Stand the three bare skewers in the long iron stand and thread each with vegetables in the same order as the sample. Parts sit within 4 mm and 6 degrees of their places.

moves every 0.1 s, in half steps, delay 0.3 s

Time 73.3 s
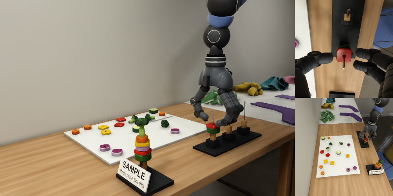C512 R550564449499600501564501423043t500466658i515532660m485532660e611434526

R422466487498516499500m500498500e458486472
R404496483498520499500e432500467
R397512482498524499500
R400518482500524500500
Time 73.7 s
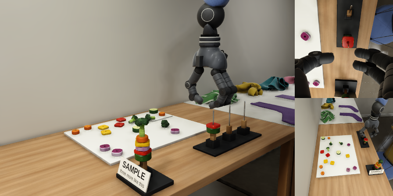C512 R542550448499600500560501420040t500468658i515531660m485531660e614425522

R401524483499524502500
R401528483499524502500e428532472
R403530485500524503500e429528464
R402530482500524503500
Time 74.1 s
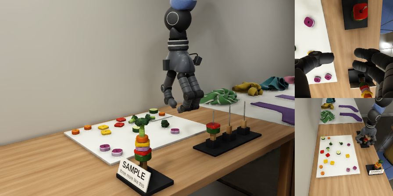C512 R519553445501600499545499410039t500468658i515530660m485530660e597426514

R402536482499526502500
R406538484499526502500
R407542485500526503500
R413544485500526503500e437548460
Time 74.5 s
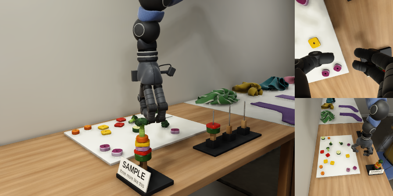C512 R497560442501600498527498404039t500468658i515530660m485530660e580433505

R433542488500518503500e451542469
R458534492500510503500e468536482
R481522495e485522493
R497512498
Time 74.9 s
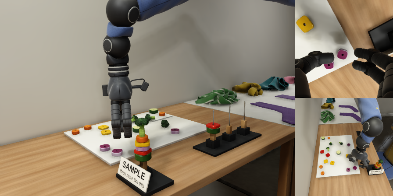C512 R477570439501600497508497400039t500468658i515530660m485530660e564443496

hold
R501502498
R500500497
hold
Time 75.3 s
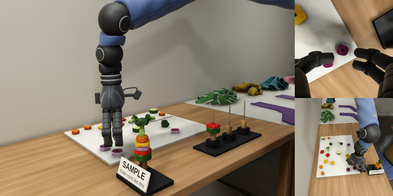C512 R473575438501600497505497400039t500468658i515530660m485530660e560447493

R500498497500502500500
R503502500500514500500
R504506501500526500500
R506508502500530500500
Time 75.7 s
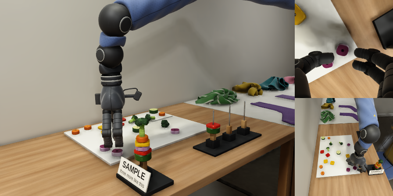C512 R473575438500600497505497400039t500468658i515530660m485530660e560448494

R504510501500528500500
R504524498502516501500
R502540497
R501534496500500500500
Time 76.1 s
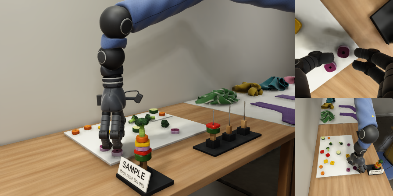C512 R474577439500600497486497401039t500468658i515530660m485530660e561451496

R500520497
R501508498
Rt500500501
hold
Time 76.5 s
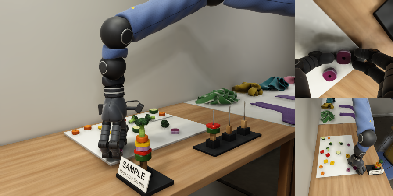C512 R474584439500600497482497402039t500468658i515530660m485530660e559456497

Rt500503501i500496500m500496500
Rt500504501m500495500
Ri500495500
Rt500503500i500496500m500495500
Ri500496500m500495500
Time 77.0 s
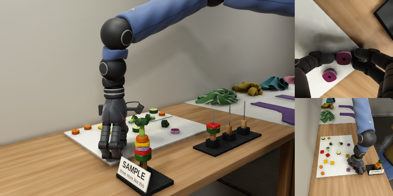C512 R474585439499600498482498402038t500469658i515530660m485529660e559457497

Rt500502500i500496500m500495500
Rt500498501i500496500m500501500
Ri500496500
Rt500500501i500501500m500499500
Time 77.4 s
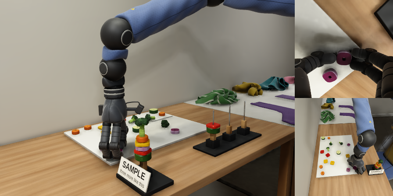C512 R474585439499600498482498402028t500473658i515524660m485523660e559457497

Rt500503500i500499500m500496499
Rt500506498i500497498m500494498
Rt500508498i500494498m500493498
hold
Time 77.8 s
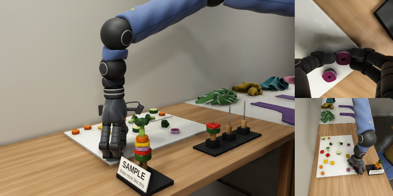C512 R474585439499600498482498402027t500472657i515521660m485523660e559457497

Rm500493498
Rt500507498i500494498
hold
hold
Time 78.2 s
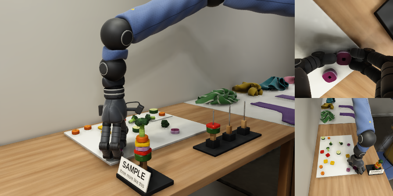C512 R474585439499600497482497402025t500474657i515521659m485522660e559457497

R501490498
R502478497e502486497
R507456498500496500500e510472500
R517438498500490500500e518462504
R540426498500480500500e533450513
R562426498501472498500e544446522
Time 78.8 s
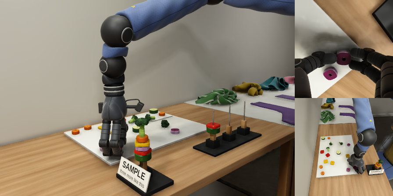C512 R474582439499600497482497402025t500474658i515521660m485522660e560455497

R576430501501468498500e553448529
R584440500498466499500e559452531
R591452501500464497500
R597456503500464497500
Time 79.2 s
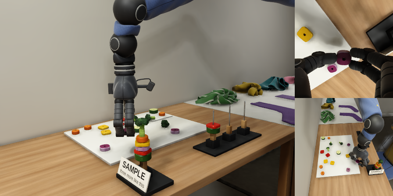C512 R485566439499600498499498400025t500474658i515521660m485522660e568444500

R597462503500466497500
R599468504500466497500e565472534
R602472504500466497500e568474533
R603474505500468497500e570480534
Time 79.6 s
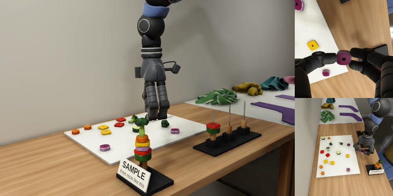C512 R505556440500600497526498403025t500474658i515521660m485522660e582433507

R602480506500468497500e571484533
R598486508500470497500
R585494511500478497500
R567500512500486497500
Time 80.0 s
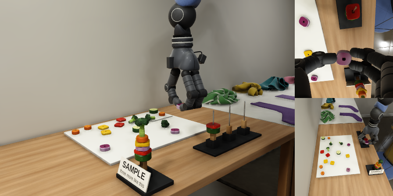C512 R528550442500600498549498413024t500474658i515521660m485522660e598427515

R539504508
R519504505
hold
R501500498
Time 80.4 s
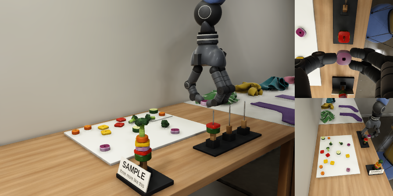C512 R544550445501600497562497421024t500474658i515521660m485522660e612426522

R501498496501500498500
hold
R503498500
R513504510
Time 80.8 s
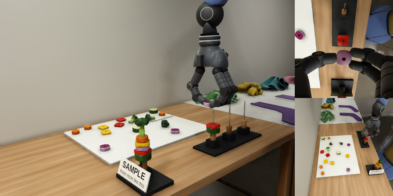C512 R546550445502600497562497421024t500474658i515521660m485522660e613426523

R521508519e529510518
R519508515e526508515
R512508507
R504510501
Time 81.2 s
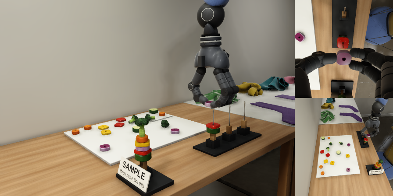C512 R547551447502600498561497421024t500474658i515521660m485522660e614427523

R501508498
R501508496
R502508497
R501508498
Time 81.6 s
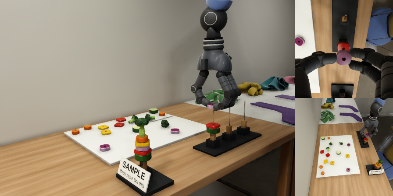C512 R549554449502600497562497421024t500474658i515521660m485522660e617428525

R500510497
R500520497
R500530497
R500534497e489524507
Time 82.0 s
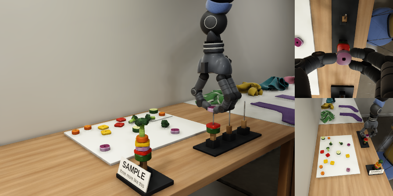C512 R550556449502600498562497421024t500474658i515521660m485522660e616430526

R500532497e491522508
R502522497e495518506
R502512497t500505498i500495498m500494497
Rt500502499i500498499m500498499
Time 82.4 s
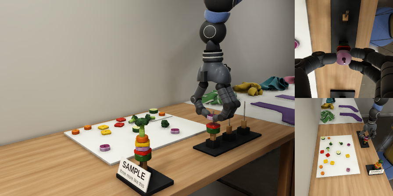C512 R549563449502600498562497421024t500474658i515521660m485522660e613434526

Rt500499500i500501500m500501500
Rt500498500i500502500m500502500
R500498497t500497500i500504500m500504500
Rt500496501i500505500m500504500
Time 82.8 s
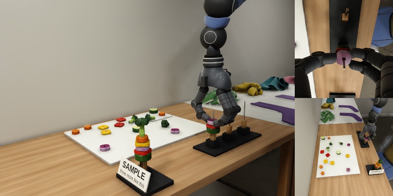C512 R550566449502600498561497421025t500474658i515521660m485522660e611436527

Rt500495500i500507500m500506500
Rt500497501
Rt500499500
hold
